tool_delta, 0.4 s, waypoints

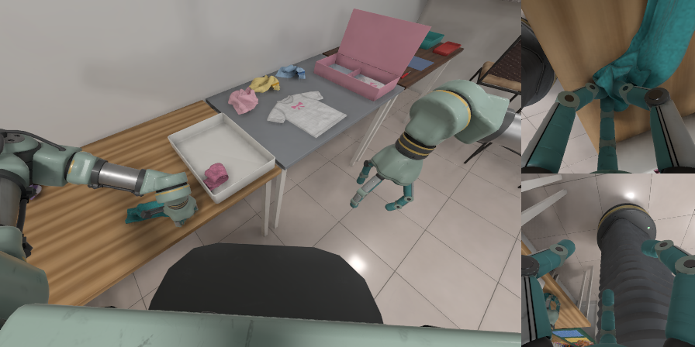R 275 425 263, -15 98 -10, 1 -10 -100, 89, tips 0 -53 147, 46 26 146, -46 26 147. L -267 627 305, -20 97 14, -80 -25 55, 3, tips 0 14 147, 5 -4 146, -5 -5 146. Base. Head 3 52. Camera 1425, 0 79 62, 100 0 0

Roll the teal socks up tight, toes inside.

R500500500500500500501t500500500i500501500m500501500 L499501491518501498497t500487493i486509491m513510491 B500500500
